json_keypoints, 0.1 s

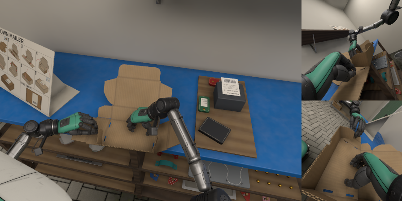R 552 -80 817, 1 0 -100, 14 99 0, 50, tips 15 14 125, 21 79 125, 3 79 125, -12 80 122, -27 82 110. L 506 100 831, 27 -67 -69, -27 64 -72, 0, tips 15 -40 124, 21 -51 125, 4 -49 125, -13 -51 122, -27 -53 109. Base. Camera 117 -210 1513, 65 13 -74, 19 -98 0
{"right": {"points": [550.8, -79.6, 937.5, 547.1, -114.2, 817.4, 557.0, -44.8, 817.6], "thumb": [15.1, 14.1, 124.6], "index": [21.0, 79.3, 125.5], "middle": [3.4, 79.0, 125.4], "ring": [-12.5, 80.0, 121.6], "little": [-27.1, 81.9, 109.6]}, "left": {"points": [473.6, 180.6, 914.1, 503.0, 106.5, 823.9, 508.4, 93.8, 838.3], "thumb": [14.7, -40.5, 124.0], "index": [21.2, -50.5, 125.4], "middle": [3.8, -49.0, 124.9], "ring": [-12.5, -50.7, 121.6], "little": [-27.5, -52.8, 109.3]}, "base": [0.0, 0.0, 0.000]}

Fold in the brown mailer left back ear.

{"right": {"points": [552.0, -80.5, 920.1, 548.3, -107.1, 799.9, 556.0, -52.6, 800.2], "thumb": [13.2, 20.9, 124.4], "index": [20.9, 82.7, 126.1], "middle": [3.1, 78.3, 125.6], "ring": [-12.4, 80.1, 121.7], "little": [-27.1, 82.0, 109.5]}, "left": {"points": [491.9, 214.3, 911.3, 529.2, 143.8, 821.0, 535.9, 131.7, 835.5], "thumb": [15.8, -44.6, 122.9], "index": [20.4, -47.5, 124.7], "middle": [4.0, -48.9, 124.7], "ring": [-12.5, -50.9, 121.4], "little": [-27.5, -52.6, 109.3]}, "base": [0.1, 0.0, 0.000]}
